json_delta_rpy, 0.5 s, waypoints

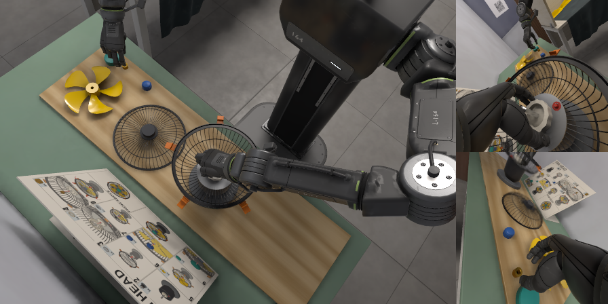R 379 -465 60, 0 0 -100, 76 64 0, 30, tips 13 18 104, 20 61 105, 5 61 105, -9 34 56, -18 33 50. L 470 -6 130, 0 1 -100, -16 99 1, 62, tips 12 -2 104, 20 -76 105, 5 -77 105, -9 -34 55, -18 -33 49. Base. Camera 721 147 947, -34 -18 -92, -66 74 10

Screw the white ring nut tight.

{"right": {"position": {"x": 0.0, "y": -0.4, "z": -0.5}, "thumb": {"thumb_x": 0.3, "thumb_y": 0.3, "thumb_z": 0.0}, "index": {"index_x": -0.1, "index_y": -0.2, "index_z": 0.1}, "middle": {"middle_x": 0.0, "middle_y": 0.1, "middle_z": 0.0}, "little": {"little_x": -0.5, "little_y": 0.0, "little_z": -0.6}}, "left": {"position": {"x": -2.0, "y": 0.2, "z": 1.3}, "rotation": {"roll": -0.6, "pitch": 0.4, "yaw": 29.4}, "grip": 0.78, "thumb": {"thumb_x": 0.0, "thumb_y": 0.2, "thumb_z": 0.0}, "index": {"index_x": 0.0, "index_y": -0.5, "index_z": 0.0}, "middle": {"middle_x": 0.0, "middle_y": -0.6, "middle_z": 0.0}, "ring": {"ring_x": -0.1, "ring_y": 0.0, "ring_z": 0.3}, "little": {"little_x": 0.1, "little_y": 0.0, "little_z": 0.8}}, "base": {"forward": 0.1, "left": 0.1, "turn_left": 0.0}}
